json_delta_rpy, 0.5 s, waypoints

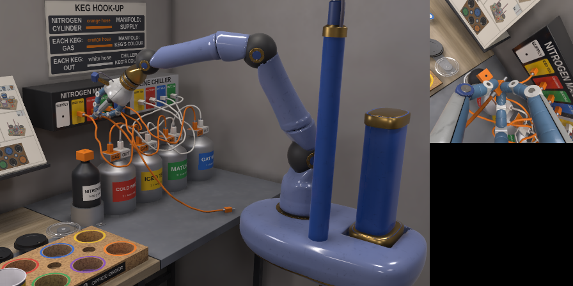R 652 264 366, 72 15 -68, 38 -90 21, 8, tips 0 -15 146, 5 4 143, -13 7 146. Base. Camera -568 1346 702, 56 -79 -26, -81 -58 2

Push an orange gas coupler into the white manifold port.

{"arm": {"position": {"x": 106.4, "y": -0.9, "z": -25.2}, "rotation": {"roll": 2.2, "pitch": -6.7, "yaw": -3.8}, "grip": 0.00, "thumb": {"thumb_x": -2.0, "thumb_y": 17.0, "thumb_z": -10.0}, "index": {"index_x": -1.7, "index_y": -1.3, "index_z": -0.7}, "middle": {"middle_x": 17.0, "middle_y": -19.9, "middle_z": -15.0}}, "base": {"forward": 0.3, "left": -0.3, "turn_left": 0.0}}
